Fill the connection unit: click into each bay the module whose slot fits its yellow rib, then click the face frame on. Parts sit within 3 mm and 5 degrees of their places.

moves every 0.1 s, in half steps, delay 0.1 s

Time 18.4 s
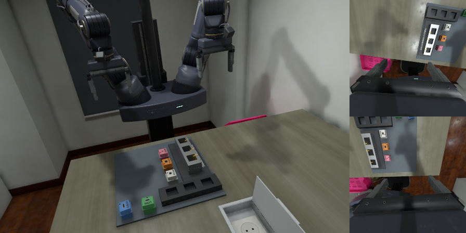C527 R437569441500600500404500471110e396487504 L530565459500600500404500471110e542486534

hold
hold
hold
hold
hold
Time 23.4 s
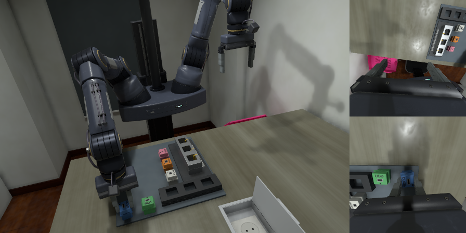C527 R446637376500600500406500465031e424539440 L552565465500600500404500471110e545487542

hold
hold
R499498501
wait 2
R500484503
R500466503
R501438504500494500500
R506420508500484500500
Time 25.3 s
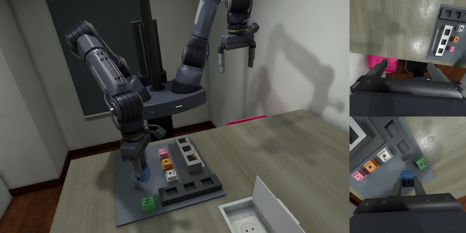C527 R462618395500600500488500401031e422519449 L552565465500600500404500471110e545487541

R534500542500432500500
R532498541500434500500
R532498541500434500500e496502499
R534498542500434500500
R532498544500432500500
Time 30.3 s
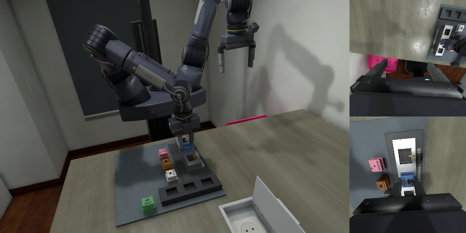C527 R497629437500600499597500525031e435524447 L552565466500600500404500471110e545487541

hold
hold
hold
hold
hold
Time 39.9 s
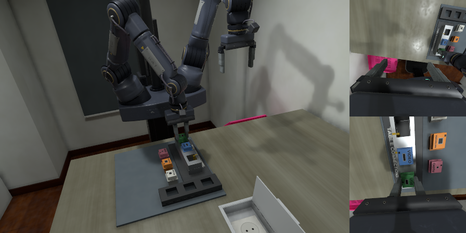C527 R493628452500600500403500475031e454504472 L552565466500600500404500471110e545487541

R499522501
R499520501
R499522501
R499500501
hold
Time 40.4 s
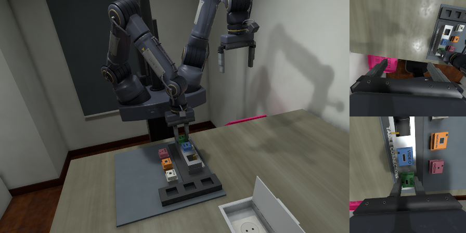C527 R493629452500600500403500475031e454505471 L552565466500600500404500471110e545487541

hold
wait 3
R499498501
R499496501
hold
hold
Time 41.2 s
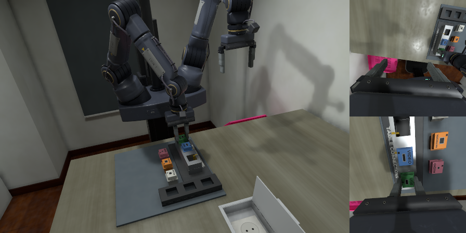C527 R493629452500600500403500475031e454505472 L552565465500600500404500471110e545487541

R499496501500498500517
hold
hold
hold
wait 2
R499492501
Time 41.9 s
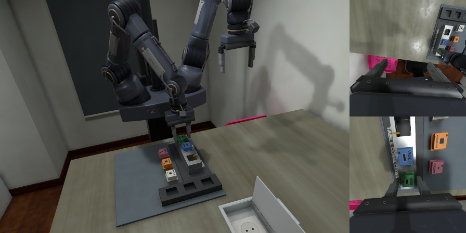C527 R493629452500600500403500474048e454505472 L552565466500600500404500471110e545487541

R497480500
R490468487500500500504
R477460466
R463466443
R453482425
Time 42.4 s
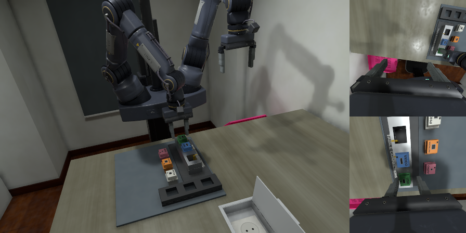C527 R489621445500600500403500474052e447502471 L552565466500600500404500471110e545487541

R451498417
R449508418
R455518429499500501500
R468530450
R480534469
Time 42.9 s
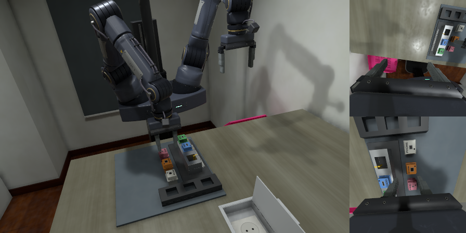C527 R478624426500600500403500474052e440507462 L552565465500600500404500471110e545487541

R490528487
R497516497
hold
hold
hold
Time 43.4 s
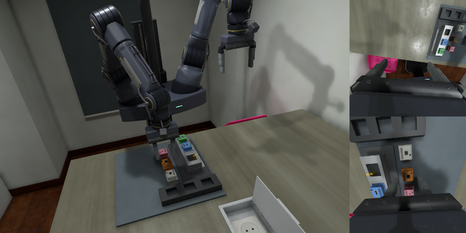C527 R477629424500600500403500474052e441510460 L552565466500600500404500471110e545487541

R499508501
R499520501
R499532501
R500536503499500499490
R500530503
R499520501
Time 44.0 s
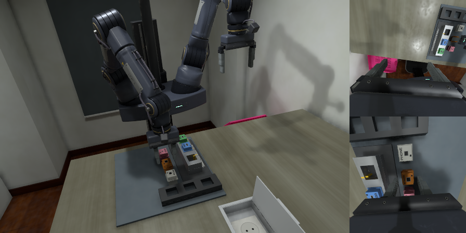C527 R477635425500600500403500474052e443514457 L552565465500600500404500471110e545487541

hold
hold
hold
R499498501500502500460
R499500501500502500460
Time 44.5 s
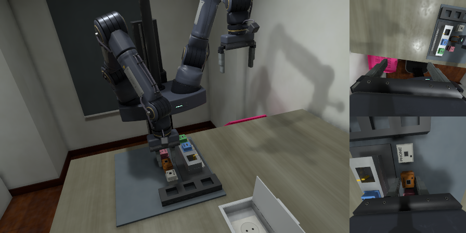C527 R477637424500600500403500474035e444515456 L552565466500600500404500471110e545487541

R499500501500500500468
hold
hold
hold
R499484501
R499466501500498500500
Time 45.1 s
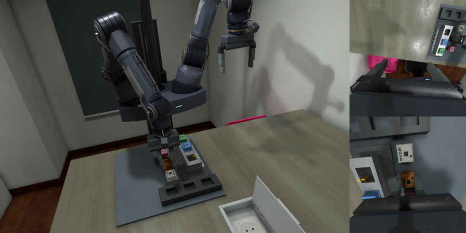C527 R477636424500600500403500475031e443514457 L552565465500600500404500471110e545487541

R501448501500488500500
R500442503500474500500
R501448501500454500500
R501462501500440500500
R503474500500432500500
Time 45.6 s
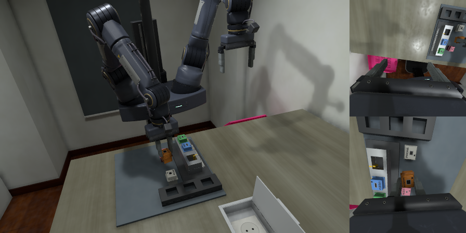C527 R478624425500600500415500447031e436508460 L552565466500600500404500471110e545487541

R506478500500428500500
R507480499500428500500
R508480500500430500500
R511482500500430500500
R514484500500430500500
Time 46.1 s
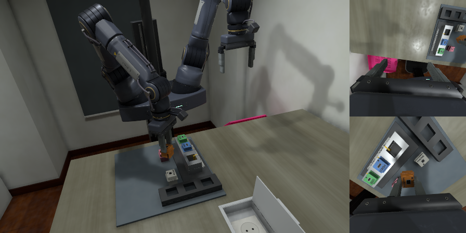C527 R480619424500600500465500406031e431509458 L552565465500600500404500471110e545487541

R516486501500430500500
R517488500500430500500
R517490500500430500500
R518492499500430500500
R520494500499430499500
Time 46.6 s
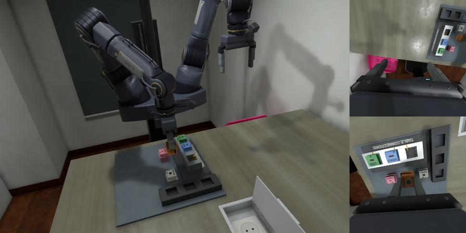C527 R485616424500600500528500404031e429512455 L552565465500600500404500471110e545487541

R520496500499428499500
R520496500500428500500
R520498500500430500500
R520500500500430500500
R520498500499430499500
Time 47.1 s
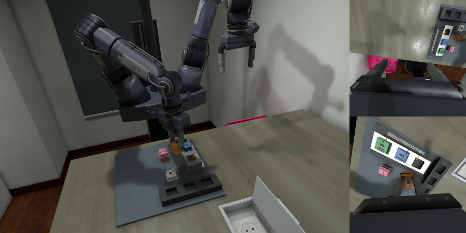C527 R490616423500600500580500440031e429517452 L552565465500600500404500471110e545487541

R520498500500428500500
R520498497500430500500
R521500499500430500500e503530480
R523504500499430499500
R528512500499438499500
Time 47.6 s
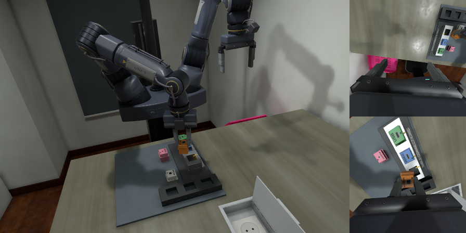C527 R496616423500600500600500501031e430523447 L552565465500600500404500471110e545487541

R533518499500448500500
R525522500500468500500
R513522501
R503512500
R500504500
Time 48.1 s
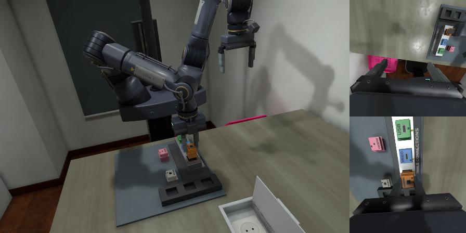C527 R501621422500600500597500525031e434529445 L552565465500600500404500471110e545487541

hold
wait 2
R497500503
R497504503
R499508501
R499510501
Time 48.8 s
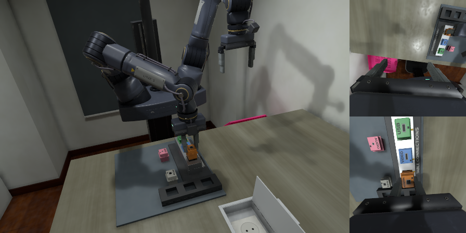C527 R501623422500600500597500525031e434529445 L552565466500600500404500471110e545487541

R499510501
R499510501
R499510501
R499510501
R499510501
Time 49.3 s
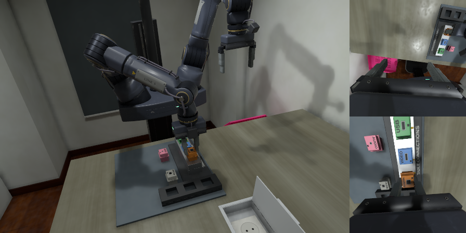C527 R501625422500600500597500525031e435530444 L552565465500600500404500471110e545487541

R499512501
R499514501
R499516501
R499514501
R499516501
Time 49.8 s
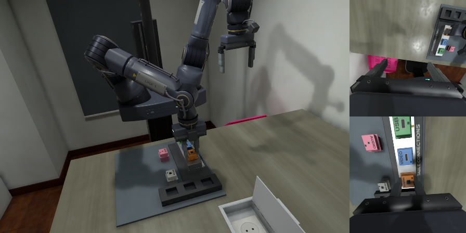C527 R501628422500600500597500525031e436532444 L552565466500600500404500471110e545487541

R499520501
R499522501
R499522501
R497524503
R500500500
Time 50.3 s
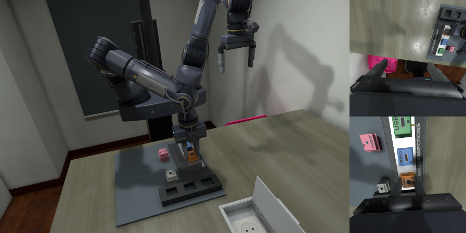C527 R501629422500600500597500525031e436533443 L552565466500600500404500471110e545486541

R499500501
hold
hold
hold
hold
R499498501
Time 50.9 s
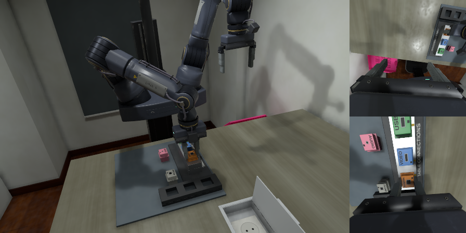C527 R501629422500600500597500525031e436532444 L552565465500600500404500471110e545487541

R499496501
hold
hold
R499496501500500500517
hold
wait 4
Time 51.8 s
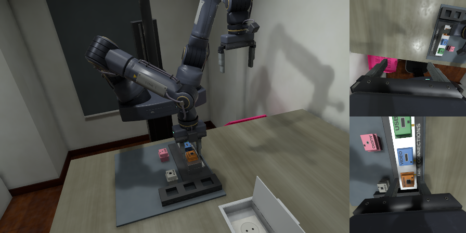C527 R501629422500600500597500525048e436532444 L552565466500600500404500471110e545487541

R499492501
R499478501
R497466489500508500531
R494462469500524500500
R493468456500542500500
R492480458500556500500
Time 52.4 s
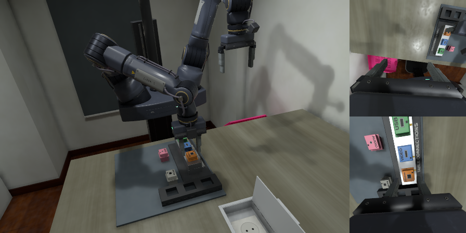C527 R501622418500600500599500514051e435530445 L552565466500600500404500471110e545487541

R493492462500564500500
R493496462499566501500
R493498462499568501500
R492500460500568500500
R492502460499568499500
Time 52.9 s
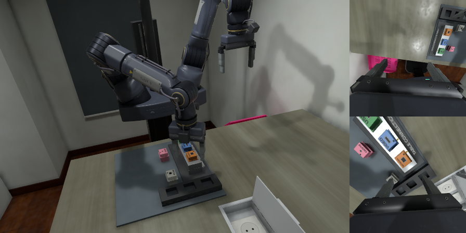C527 R499620407500600500590501456079e438531445 L552565465500600500404500471110e545487541

R493504462499568499500
R494508463500568500500
R494512463500568500500
R494522469499564501500
R494534475499556501500
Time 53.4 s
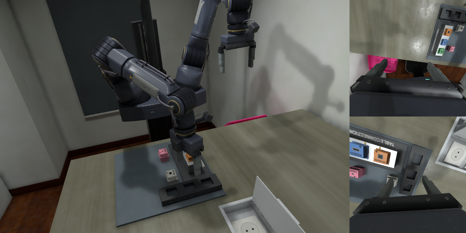C527 R498623397500600500548500412079e443535444 L552565465500600500404500471110e545487541

R496540484500540500500
R497532494499520499500
R499518499
R500508503500500500500
R499500501
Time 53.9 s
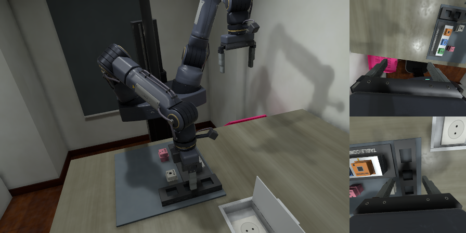C527 R497631394500600500526500403079e445540443 L552565466500600500404500471110e545487542

hold
hold
hold
R499512501
R499526501
R499544501e501534490
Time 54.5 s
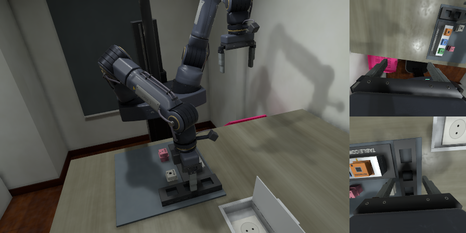C527 R497633394500600500526500403079e445542442 L552565466500600500404500471110e545487541

R499552501499500499490
R497546503
R499528501
R499510501
hold
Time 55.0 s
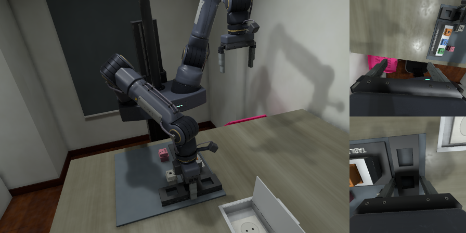C527 R497642394500600500526500403069e445547441 L552565466500600500404500471110e545486541

hold
R499504501500500500460
R499504501500500500460
R499504499497500500460
R499504499497500500490
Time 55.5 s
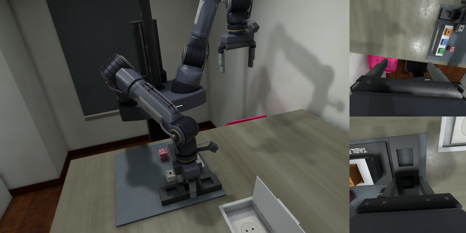C527 R497642394500600500526500403059e446547441 L552565466500600500404500471110e545486541

R499504499499500501490
R499504499499500501490
hold
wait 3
R500490500
R500472500
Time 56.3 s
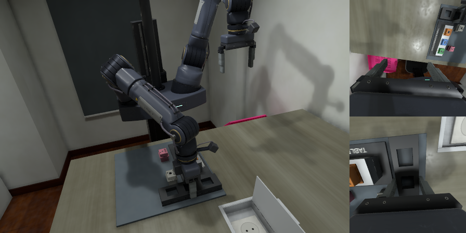C527 R497642394500600500526500403059e446547441 L552565465500600500404500471110e545486541

R499438501499502499500
R497412506499506499500
R499414521500524500500
R500434537501546501500
R499456547501562499500
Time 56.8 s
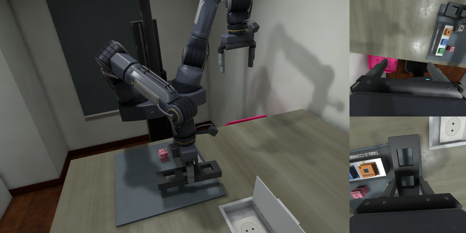C527 R497624397500600500508500400059e443533445 L552565466500600500404500471110e545486541

R499472552501566499500
R497484557500568500500
R500490559500568500500
R500494559500568500500
R499496558501568501500
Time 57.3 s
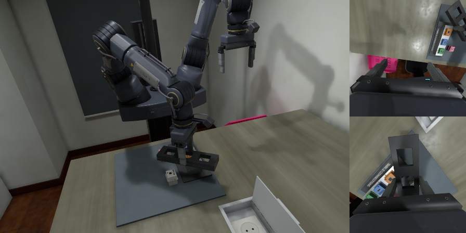C527 R497620412500600499449499414058e443520452 L552565466500600500404500471110e545486541

R499498558500570500500
R499498558500568500500
R499498561501568499500
R500498562501566499500
R499502564500552500500
